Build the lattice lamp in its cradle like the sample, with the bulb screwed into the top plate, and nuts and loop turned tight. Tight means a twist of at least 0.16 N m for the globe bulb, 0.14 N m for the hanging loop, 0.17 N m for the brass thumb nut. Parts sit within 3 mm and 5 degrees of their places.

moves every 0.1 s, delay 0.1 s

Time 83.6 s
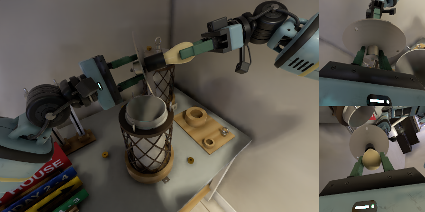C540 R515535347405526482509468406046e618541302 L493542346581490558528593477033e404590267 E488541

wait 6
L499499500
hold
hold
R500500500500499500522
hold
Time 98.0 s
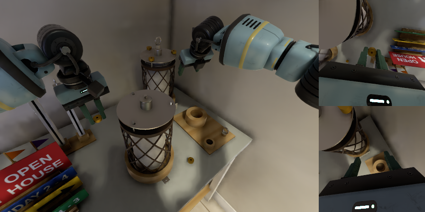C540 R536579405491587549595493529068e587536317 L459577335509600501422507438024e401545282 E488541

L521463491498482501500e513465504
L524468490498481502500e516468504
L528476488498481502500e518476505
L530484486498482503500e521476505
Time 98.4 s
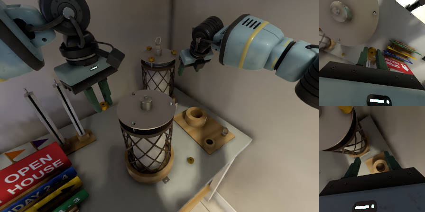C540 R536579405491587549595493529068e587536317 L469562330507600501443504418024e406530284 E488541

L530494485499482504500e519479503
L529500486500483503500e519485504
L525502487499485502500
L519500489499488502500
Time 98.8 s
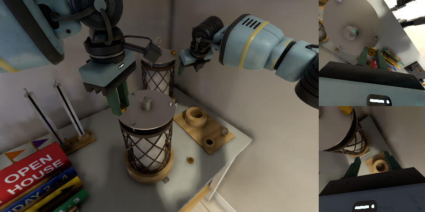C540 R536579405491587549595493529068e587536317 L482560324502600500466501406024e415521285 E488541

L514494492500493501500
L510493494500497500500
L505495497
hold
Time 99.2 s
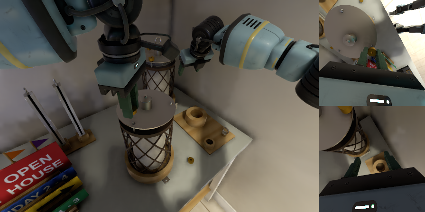C540 R536579405491587549595493529068e587536317 L488557320500600500475500403024e420518286 E488541

hold
hold
hold
hold
L500502500500498500500
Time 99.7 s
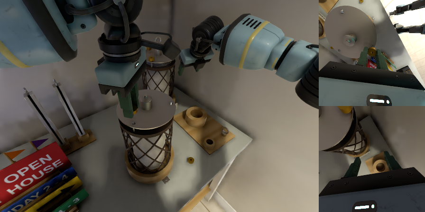C540 R536579405491587549595493529068e587536317 L488557320500600500475500403024e420518286 E488541

L500504500500495500500
L499507499500491500500
L499508499500488500500
L499508499500488500500
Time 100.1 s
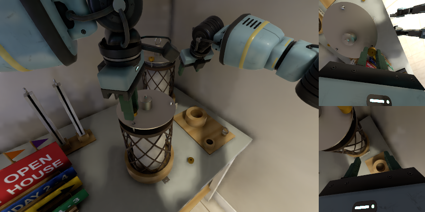C540 R536579405491587549595493529068e587536317 L487559320500600500485500401024e420519286 E488541

L500508500501490500500
L500507500500494500500
L500505500500497500500
L500506500
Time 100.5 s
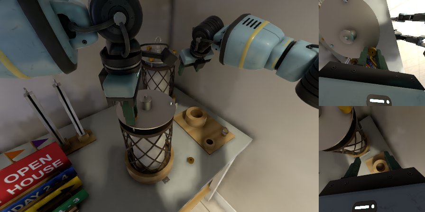C540 R536579405491587549595493529068e587536317 L487563320500600500498500400024e419520286 E488541

L500507500
L500506500
L500504500500504501500
L500505500500523501500
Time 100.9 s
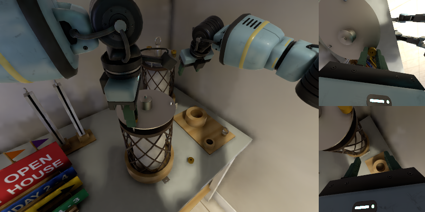C540 R536579405491587549595493529068e587536317 L487564320501600501498501400024e419521287 E488541

L500505500499544500500
L500503500499553500500
L500501499500555500500
L500500499500555500500
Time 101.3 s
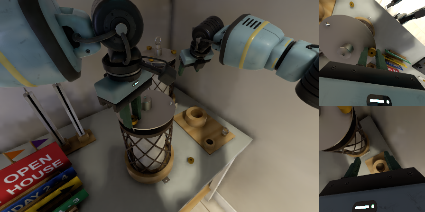C540 R536579405491587549595493529068e587536317 L487566320500600500438501421023e419524287 E488541

L500500500500555500500
L500500500500555500500
L500500500500555500500
L500500500500555500500
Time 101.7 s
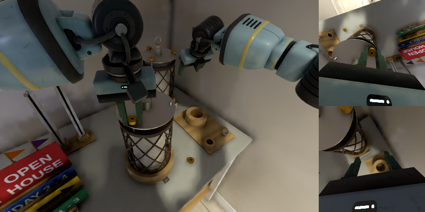C540 R536579405491587549595493529068e587536317 L487566320500600500400500493023e419527288 E488541

L500500500500555500500
L501500500500555500500e501499500
L501500500500554500500e500490498
L501499500500555500500
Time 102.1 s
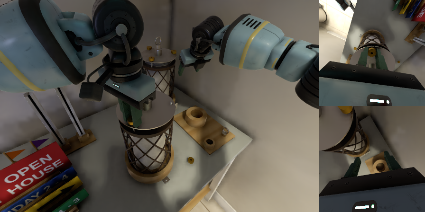C540 R536579405491587549595493529068e588536317 L487566320500600500428500569023e420529289 E488541

L501499499500555500500
L501499499500555500500
L501499499500555500500
L501499499500555500500e499493498
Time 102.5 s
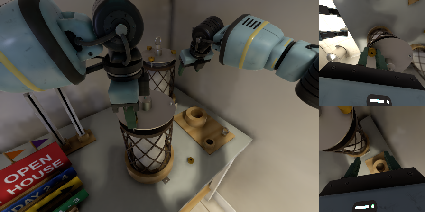C540 R536579405491587549595493529068e587536317 L487566320500600500502500600023e419529288 E488541

L501499499500555500500
L501499499500555500500
L501499499500555500500e501502501
L501499499500555500500
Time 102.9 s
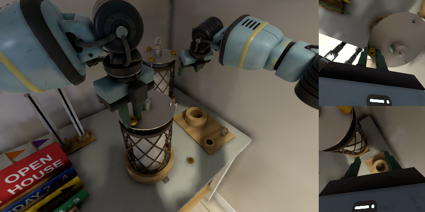C540 R536579405491587549595493529068e587536317 L487566321500600501582500558023e419529289 E488541

L501499498500555500500e499497499
L501499498500555500500e498494498
L501499499500555500500
L500499499500555500500
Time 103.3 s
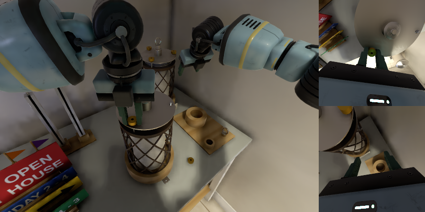C540 R536579405491587549595493529068e587536317 L487566321500600501599500489023e419528288 E488541

L500499498500553500500
L500499498500543500500
L500499499500531500500
L500499499500517501500
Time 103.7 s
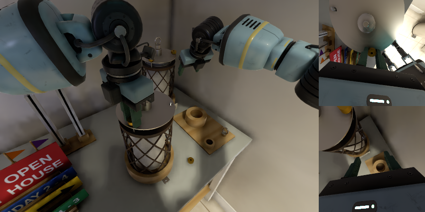C540 R536579405491587549595493529068e587536317 L487566320500600501568500427023e419530289 E488541

hold
L500499499500501500500
hold
hold
L500499499500477500512e500493499
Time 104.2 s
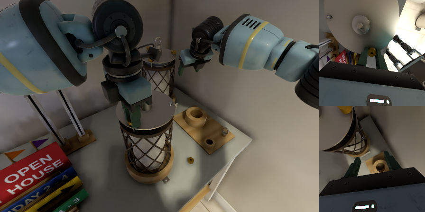C540 R536579405491587549595493529068e587536317 L487566321500600501560501420023e419531289 E488541

L500499499500453500500e497484496
L499499499500445500500e498479495
L499500500500445500500
L500500500500445500500
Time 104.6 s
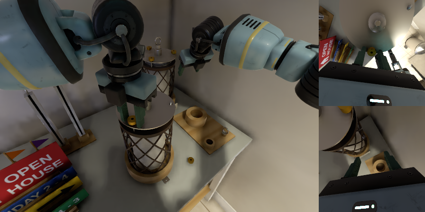C540 R536579405491587549595493529068e587536317 L487566320500600501593501464035e419525288 E488541

L500501500500445499500
L500500500500446500500e500489497
L500499500500446500500
L500499500500445500500
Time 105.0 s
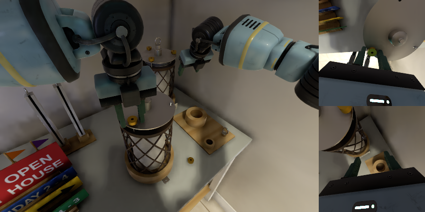C540 R536579405491587549595493529068e587536317 L487566320500600501590500545035e419521287 E488541

L500500500500445500500
L500500500500445499500
L500500500500446500500e501488496
L500500500500446500500
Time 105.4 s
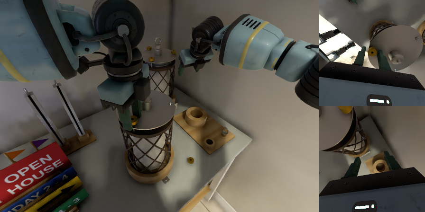C540 R536579405491587549595493529068e587536317 L487566320500600500527500596035e419518286 E488541

L500499500501445500500
L500500500500446500500e500495498
L500500500500447500500
L500500500500446500500
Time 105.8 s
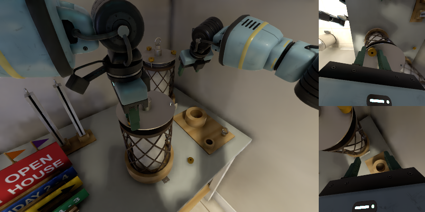C540 R536580406491587549595493529068e587536317 L487566321500600500448499586035e419514285 E488541

L500500500500446500500
L500500500500446500500
L500500500500445500500
L500500500500445500500e504486494
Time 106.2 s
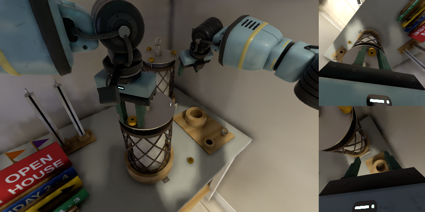C540 R536580406491587549595493529068e587536317 L487566321500600500402500520035e420510283 E488541

L500500500500446500500
L500499500500446500500
L499499500501445500500
L499500500500445500500
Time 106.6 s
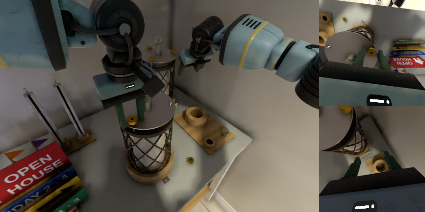C540 R536579405491587549595493529068e587536317 L487565320500600500419501442035e422504280 E488541

L500500500500446500500
L500500500500456500500e509486494
L500500500500470500479
L500500500500503500500
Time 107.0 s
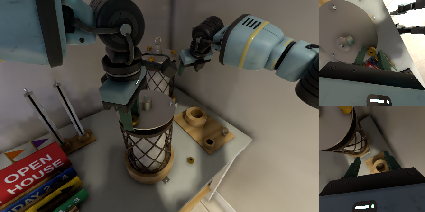C540 R536579405491587549595493529068e587536317 L487566320500600501483501402035e424498277 E488541

L500500500500536500500
L500500499499552500500
L500500499500556500500
L500500499500556500500
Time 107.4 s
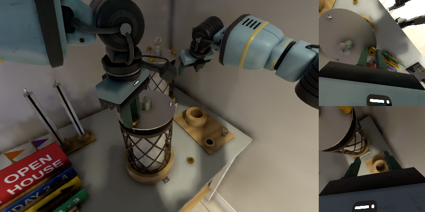C540 R536579405491587549595493529068e587536317 L487565320500600501449501414023e423501279 E488541

L500500499499555500500
L500500499499555500500e496512505
L500500498500555500500
L500500498500555500500
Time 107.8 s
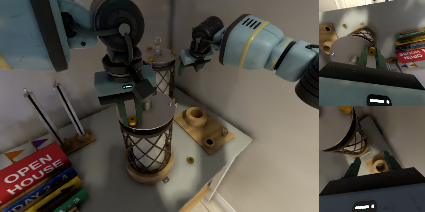C540 R536579405491587549595493529068e587536317 L487566320500600501402500480023e421507282 E488541

L500500499500556500500
L500500499500556500500
L500500498500555501500e499508503
L500500499500555501500
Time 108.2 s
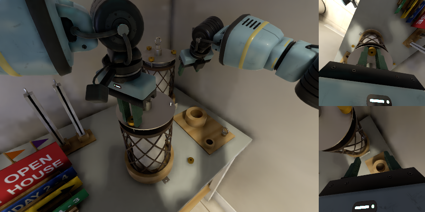C540 R536579405491587549595493529068e587536317 L487566320500600501426500567023e419514284 E488541

L500500499500555500500
L500500499500555500500
L500500499500555500500
L500500499500555500500
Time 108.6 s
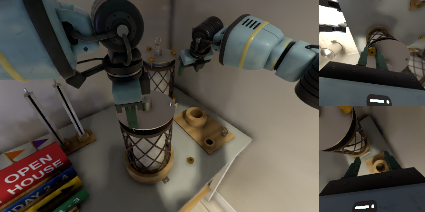C540 R536579405491587549595493529068e587536317 L487566320500600501489499599023e419517285 E488541

L500500499500555501500e499508502
L500500499500555501500
L500500499500555500500
L500500499500555500500
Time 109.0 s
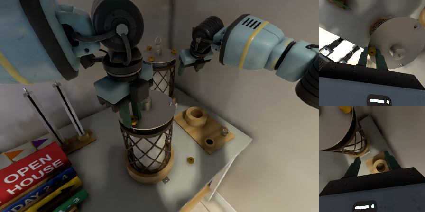C540 R536579405491587549595493529068e587536317 L487565320500600501566499575023e419521287 E488541

L500500499500555500500e501506502
L500500500500555500500
L500500500500555501500
L500500500500555501500
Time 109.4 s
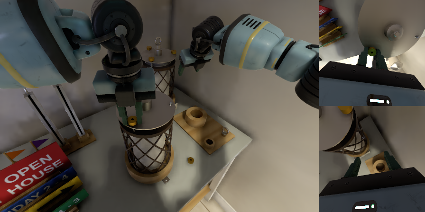C540 R536579405491587549595493529068e587536317 L487566320500600501600500501023e418525288 E488541

L500500500500554500500
L501500499500544500500
L501500499500532500500e500500500
L501500499500518500500
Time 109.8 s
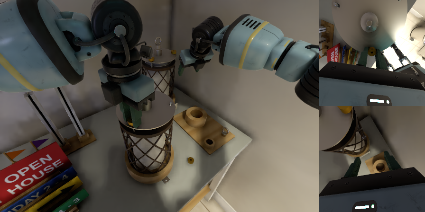C540 R536579405491587549595493529068e587536317 L487566320500600501569500428023e419528288 E488541

L501500499500507500500
hold
hold
L501500499500476500512
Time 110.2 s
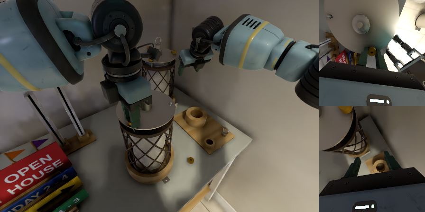C540 R536579405491587549595493529068e587536317 L487566320500600501560500420023e419528288 E488541

L501500499500453500500
L501500500500445500500
L500500500500445500500
L499500500500445500500e500491498
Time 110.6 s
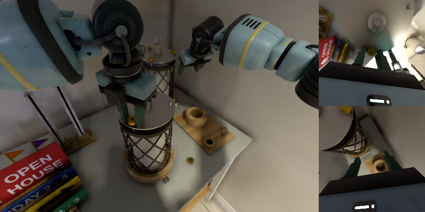C540 R536579405491587549595493529068e587536317 L487566320500600501593500464035e419526288 E488541

L499500500500445500500
L500499500500446499500
L500500500500445499500
L500500500500445500500e499491497
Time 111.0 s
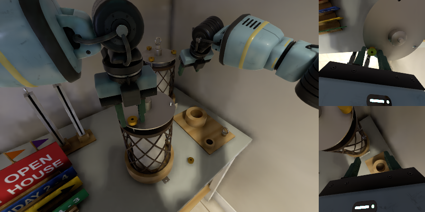C540 R536579405491587549595493529068e587536317 L487566320500600501590500544035e419523287 E488541

L500500500500445500500
L500500500500445500500
L500500500500446500500e501491498
L500500500500445500500
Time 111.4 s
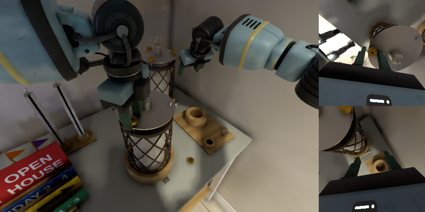C540 R536579405491587549595493529068e587536317 L487566320500600501527499596035e419520286 E488541

L500500500500445500500e502487496
L500500500500446500500
L500500500500446500500
L500500500500445500500
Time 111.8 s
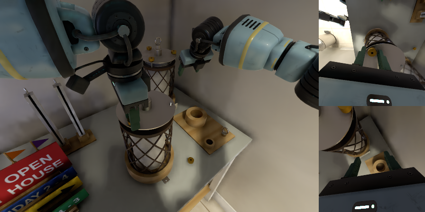C540 R536579405491587549595493529068e587536317 L487566320500600500447499585035e419515285 E488541

L500500500501445500500
L500500500501445500500
L500500500500445500500e503487495
L500500500500445500500
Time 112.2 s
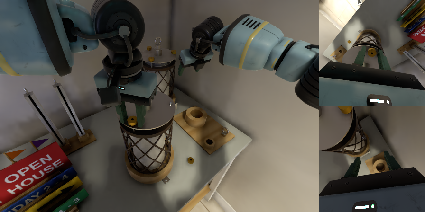C540 R536579405491587549595493529068e587536317 L487566320500600501402500518035e420510283 E488541

L500500500500446500500
L499500500500446500500
L499499501500445500500e506484493
L500500500500445500500
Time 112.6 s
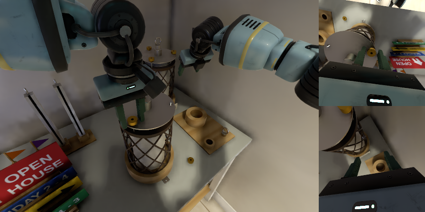C540 R536579405491587549595493529068e587536317 L487566320500600501420500440035e421505281 E488541

L500500500500447500500
L500500500500457500500
L500500500500473500480
L500500500500507500500
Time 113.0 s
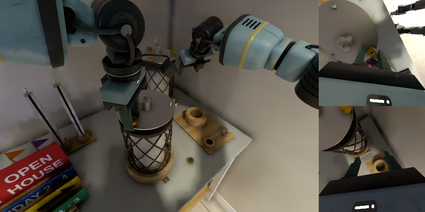C540 R536579405491587549595493529068e587536317 L487566320500600500484501401035e424499278 E488541

L500500500500539500500
L500500499500553500500
L500500499500555500500
L500500499500555500500e495512505
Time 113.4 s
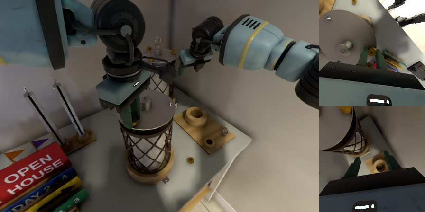C540 R536579405491587549595493529068e587536317 L487566320500600501447501415023e423502280 E488541

L500500499500555500500
L500500499500555500500
L500500499499555500500
L500500499499555500500
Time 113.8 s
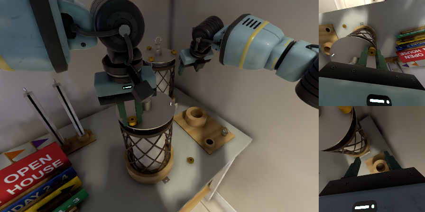C540 R536579405491587549595493529068e587536317 L487566320500600501402500482023e420508282 E488541

L500500499500555500500e498510504
L500500499500555500500
L500500499500555500500
L500500499500555500500
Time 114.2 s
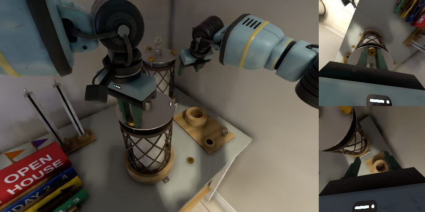C540 R536579405491587549595493529068e587536317 L487566320500600501421500561023e419513284 E488541

L500500499500554500500
L500500499500555500500
L500500499500555500500e499507502
L500500499500555500500
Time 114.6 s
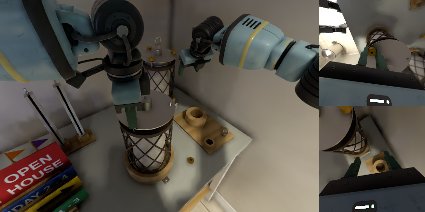C540 R536579405491587549595493529068e587536317 L487566320500600501491499600023e419518286 E488541

L500500499500555501500
L500500499500555501500
L500500499500555500500
L500500499500555500500
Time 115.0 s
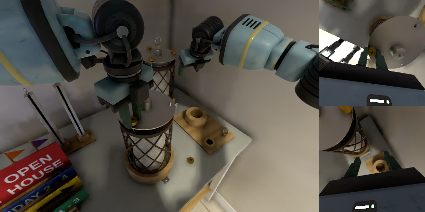C540 R536579405491587549595493529068e587536317 L487566320500600501568500573023e419522287 E488541

L500500499500555500500e500504501
L500500499500555500500
L500500499500554500500
L500500499500554500500
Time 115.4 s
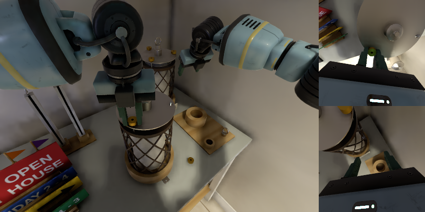C540 R536579406491587549595493529068e587536317 L487567320500600501600500499023e418525288 E488541

L501500499500553500500
L501500499500544501500
L501500499500532501500
L501499499500517500500
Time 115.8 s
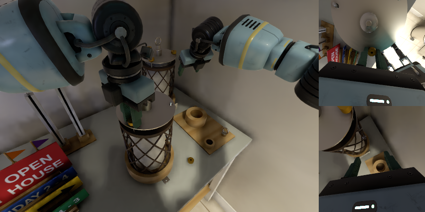C540 R536579405491587549595493529068e587536317 L487567320500600501572500431023e419528288 E488541

hold
L501499499500501500500
hold
hold
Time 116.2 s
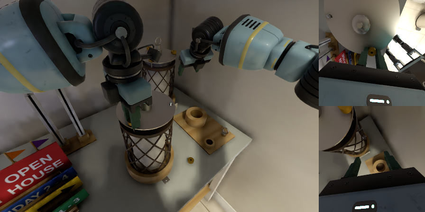C540 R536579405491587549595493529068e587536317 L487567320500600501560501420023e419529289 E488541

L501499499500476500511
L501499499500453500500e499492498
L501500499500445500500
L500500500500445500500
